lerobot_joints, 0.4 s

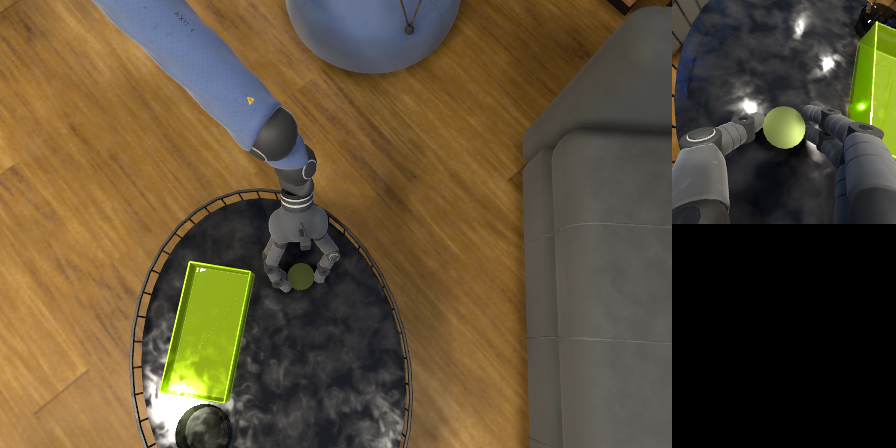R joints 88 25 -127 87 -28 -34 -140, 972 -113 418, 65 6 -76, 21 -97 11, 49, tips 0 -37 177, 15 33 178, -15 36 178. Torso joints 398. Camera 1108 -35 1479, -23 -2 -97, -8 100 0
{"j1.pos": 88.2, "j2.pos": 25.1, "j3.pos": -126.6, "j4.pos": 87.1, "j5.pos": -27.6, "j6.pos": -33.8, "j7.pos": -139.8, "grip.pos": 32, "thumb_x.pos": 0.0, "thumb_y.pos": -36.9, "thumb_z.pos": 176.7, "index_x.pos": 15.2, "index_y.pos": 33.3, "index_z.pos": 177.7, "middle_x.pos": -15.2, "middle_y.pos": 36.3, "middle_z.pos": 178.2, "t1.pos": 398.3}

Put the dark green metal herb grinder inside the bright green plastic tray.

{"j1.pos": 88.2, "j2.pos": 25.1, "j3.pos": -126.5, "j4.pos": 87.1, "j5.pos": -27.7, "j6.pos": -33.7, "j7.pos": -139.7, "grip.pos": 18, "thumb_x.pos": 0.0, "thumb_y.pos": -16.0, "thumb_z.pos": 170.5, "index_x.pos": 15.2, "index_y.pos": 18.9, "index_z.pos": 174.1, "middle_x.pos": -15.2, "middle_y.pos": 17.1, "middle_z.pos": 173.8, "t1.pos": 398.3}
